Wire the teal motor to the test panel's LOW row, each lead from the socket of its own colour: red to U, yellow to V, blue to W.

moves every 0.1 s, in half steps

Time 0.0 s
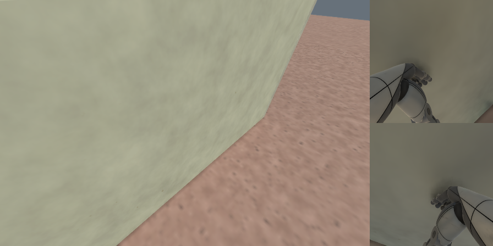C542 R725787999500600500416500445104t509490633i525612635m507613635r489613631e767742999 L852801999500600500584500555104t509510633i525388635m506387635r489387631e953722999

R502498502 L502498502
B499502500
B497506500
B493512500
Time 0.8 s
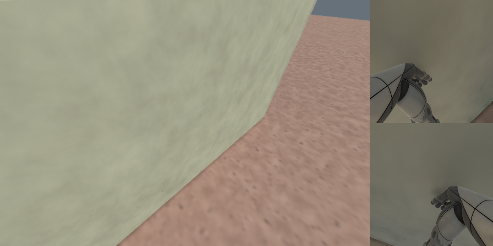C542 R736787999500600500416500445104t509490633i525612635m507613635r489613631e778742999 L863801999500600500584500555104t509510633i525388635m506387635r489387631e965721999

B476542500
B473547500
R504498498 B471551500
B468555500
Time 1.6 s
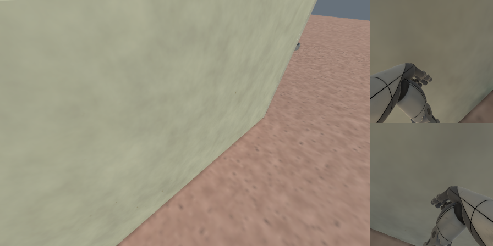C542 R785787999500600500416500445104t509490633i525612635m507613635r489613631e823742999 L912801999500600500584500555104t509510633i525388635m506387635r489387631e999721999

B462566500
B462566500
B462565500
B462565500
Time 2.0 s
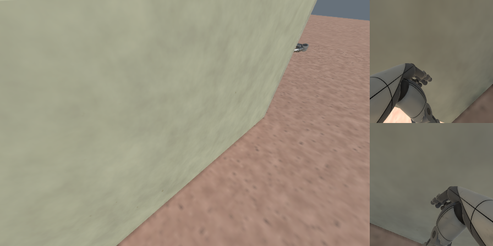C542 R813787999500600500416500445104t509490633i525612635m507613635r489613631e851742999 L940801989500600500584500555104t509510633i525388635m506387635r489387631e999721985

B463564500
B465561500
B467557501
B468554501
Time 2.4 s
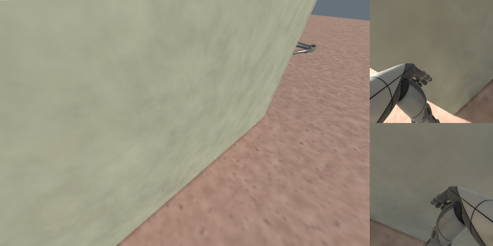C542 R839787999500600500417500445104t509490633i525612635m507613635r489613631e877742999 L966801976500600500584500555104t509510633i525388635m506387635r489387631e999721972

B471551500
B473546500
B476541500
B479535500
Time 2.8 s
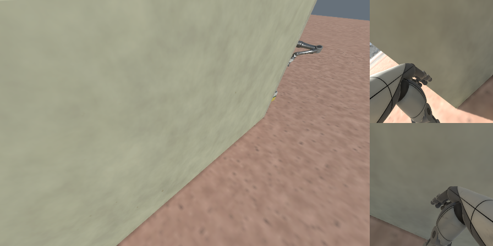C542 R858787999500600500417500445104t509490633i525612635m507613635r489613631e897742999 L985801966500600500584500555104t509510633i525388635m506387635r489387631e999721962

L498498504 B483530500
B486524500
B490518500
B494512500
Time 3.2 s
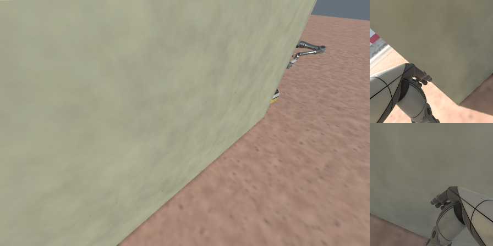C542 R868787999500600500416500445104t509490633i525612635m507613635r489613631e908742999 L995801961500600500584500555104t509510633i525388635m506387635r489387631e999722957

hold
B499503500
B499506500
B499512501
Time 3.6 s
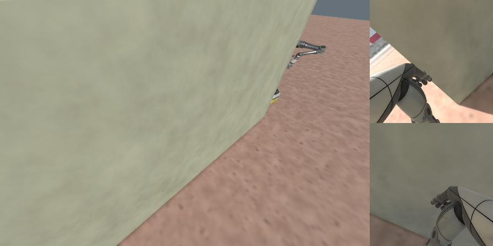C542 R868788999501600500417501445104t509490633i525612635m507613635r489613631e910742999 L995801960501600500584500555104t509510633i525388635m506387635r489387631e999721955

B498517502
B498522502
B497527502
B497533502
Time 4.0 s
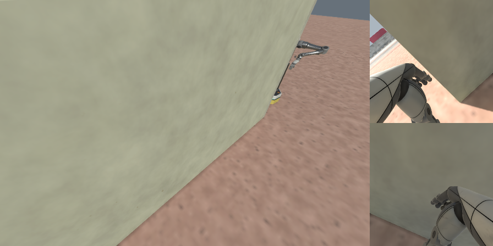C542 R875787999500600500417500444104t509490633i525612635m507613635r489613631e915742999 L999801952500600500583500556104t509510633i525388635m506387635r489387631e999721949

B497537503
B497541503
B496545504
B495550504
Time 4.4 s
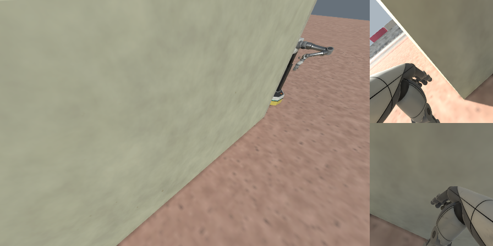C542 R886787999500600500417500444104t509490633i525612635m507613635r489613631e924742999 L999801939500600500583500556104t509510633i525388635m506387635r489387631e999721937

B495554504
B494558504
B494562505
B494564505
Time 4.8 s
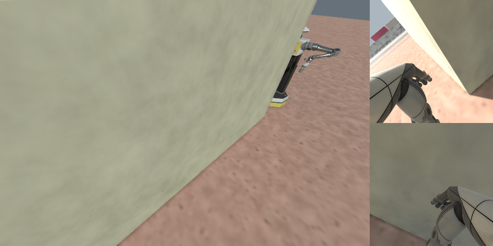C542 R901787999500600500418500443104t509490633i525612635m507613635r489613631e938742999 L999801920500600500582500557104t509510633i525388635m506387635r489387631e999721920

B494567505
B493569506
B493572506
B493574506
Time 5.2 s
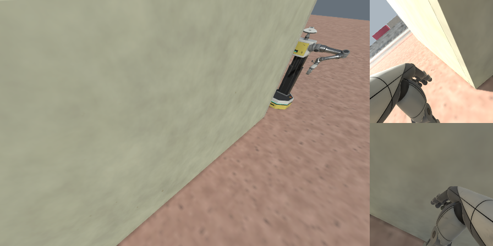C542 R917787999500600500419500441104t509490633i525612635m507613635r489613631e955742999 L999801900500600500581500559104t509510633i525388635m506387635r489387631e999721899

B493576506
B492577506
B492578506
B492578506
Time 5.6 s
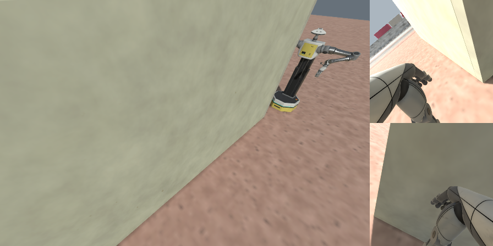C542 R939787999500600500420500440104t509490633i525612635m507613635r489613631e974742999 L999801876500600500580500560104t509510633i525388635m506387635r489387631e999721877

B493578506
B493578506
B493577506
B493577506
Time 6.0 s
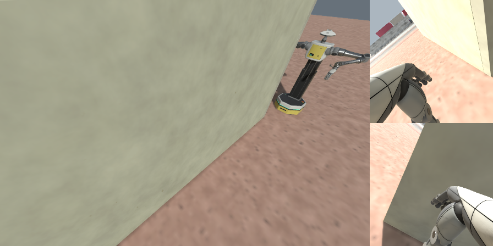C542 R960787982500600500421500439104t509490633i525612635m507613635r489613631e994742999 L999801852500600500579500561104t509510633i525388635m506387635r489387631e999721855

B493575506
B493574506
B493571506
B493569505
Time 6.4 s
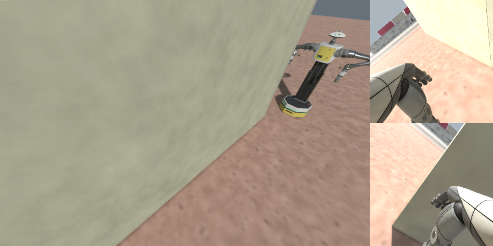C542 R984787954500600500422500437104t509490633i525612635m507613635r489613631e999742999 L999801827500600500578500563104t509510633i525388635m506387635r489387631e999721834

B493567505
B494564505
B495560505
B495557504
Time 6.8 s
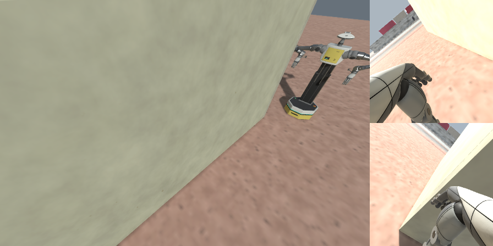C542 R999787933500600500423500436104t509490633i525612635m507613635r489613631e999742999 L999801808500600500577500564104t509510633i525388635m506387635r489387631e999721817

B495554504
B495549504
B495545504
B496541503
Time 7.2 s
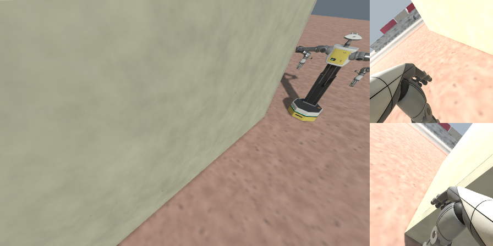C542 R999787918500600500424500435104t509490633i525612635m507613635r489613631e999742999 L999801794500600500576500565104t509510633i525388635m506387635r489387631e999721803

B497536503
B497531503
B498527502
B498522501
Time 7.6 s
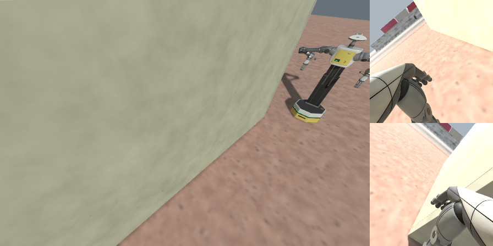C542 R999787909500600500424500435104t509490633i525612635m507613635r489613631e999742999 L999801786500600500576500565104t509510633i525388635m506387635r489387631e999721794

B499516501
B499510501
B500505501
hold
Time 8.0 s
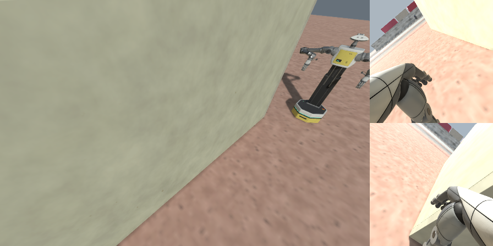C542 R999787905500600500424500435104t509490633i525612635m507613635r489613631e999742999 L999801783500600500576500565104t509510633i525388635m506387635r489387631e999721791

hold
hold
hold
hold
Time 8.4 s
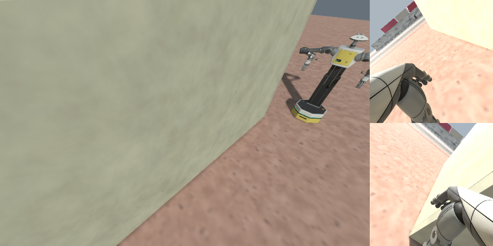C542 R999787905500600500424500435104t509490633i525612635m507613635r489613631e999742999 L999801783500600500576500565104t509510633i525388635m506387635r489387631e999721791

hold
L498498506504498504500
L488498516512492510500
L476496528524484518500e502520504
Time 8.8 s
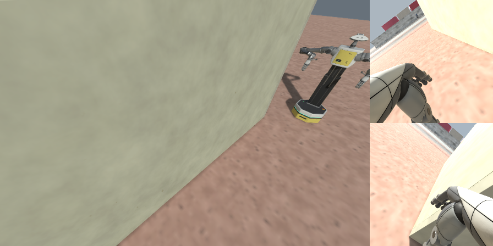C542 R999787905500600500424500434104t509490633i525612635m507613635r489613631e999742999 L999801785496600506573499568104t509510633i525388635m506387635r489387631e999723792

L464490538538474528500e500524506
L450482548552466536500e504536510
L434468552566458546500e506550516
L422452552580450554500e504560520
